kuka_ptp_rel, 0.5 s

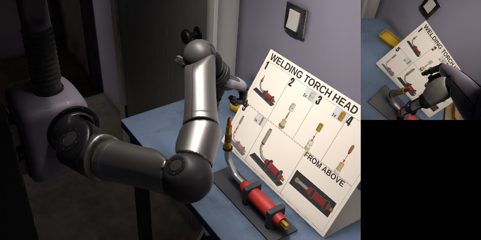R joints 128 70 83 126 87 85 -123, 430 -175 223, 0 0 -100, 100 0 0, 58, tips 13 -9 104, 12 87 105, 6 37 62, -9 34 55. Torso joints 765. Base. Camera -160 -968 894, 40 71 -58, 87 -50 -1

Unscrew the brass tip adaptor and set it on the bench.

PTP_REL {A1 3.77, A2 -17.34, A3 -8.79, A4 -5.32, A5 0.68, A6 22.11, A7 51.35}
GRIP(23.2)
SET_thumb({thumb_x 0.1, thumb_y 18.6, thumb_z 0.3})
SET_index({index_x 0.1, index_y -19.7, index_z 0.3})
